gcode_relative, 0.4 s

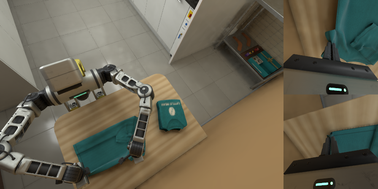R 521 -156 842, 16 0 -99, -99 0 -16, 5. L 562 137 878, 12 0 -99, -98 17 -12, 3. Base. Camera 534 68 1768, -30 30 -91, 49 86 12

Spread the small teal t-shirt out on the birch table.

T1 G91 G1 X-13.5 Y0.0 Z5.4 A-0.1 B-3.5 C0.0 S0.5
T2 G91 G1 X-29.8 Y0.6 Z10.4 A-0.8 B-2.5 C6.8 S0.4
